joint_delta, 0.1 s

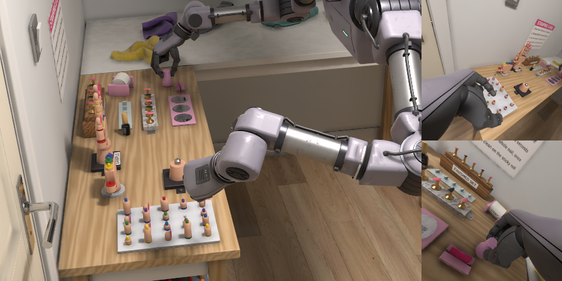R joints 1 56 83 61 -48 -8, 480 -612 46, 3 0 -100, 100 -1 3, 18, tips 14 29 124, 22 62 125, 5 61 125, -11 40 60, -27 38 55. L joints 3 58 114 95 -68 23, 441 311 182, -29 -67 -69, -96 25 16, 23, tips 15 -20 125, 23 -73 125, 5 -43 74, -11 -40 66, -27 -38 59. Torso joints 489. Base. Camera 565 1565 949, -9 -88 -47, -99 13 -5

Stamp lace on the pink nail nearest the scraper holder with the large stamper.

R494513512509498506485t504526491i499485495m500489495r500501497l500501498 L500499500499500500501t499500499i500500500m500500500r500500500l500500500 B500500500
